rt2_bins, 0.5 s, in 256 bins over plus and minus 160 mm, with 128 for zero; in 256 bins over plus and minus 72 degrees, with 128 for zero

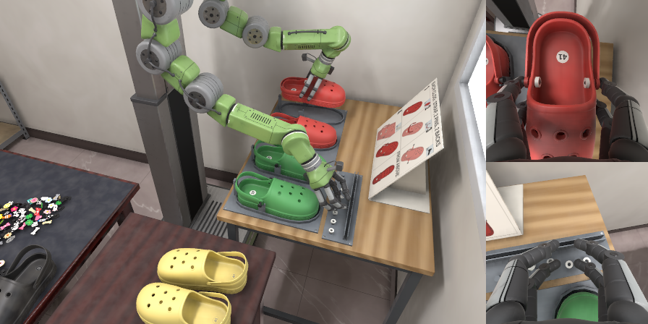R 617 -235 62, 66 -10 -74, -15 -99 0, 22, tips 18 -19 147, 18 19 147, -18 19 146, -18 -19 146. L 389 323 129, -37 11 -92, -2 99 13, 110, tips 18 56 150, 18 -70 147, -18 -61 149, -18 45 152. Base. Camera 615 -1040 898, -28 70 -66, 94 35 -3

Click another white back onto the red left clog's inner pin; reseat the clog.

0 129 126 127 128 128 128 211 128 128 128 128 128 128 128 128 128 128 128 128 128 128 127 128 128 128 63 128 128 128 128 128 128 128 128 128 128 128 128 128 128 128
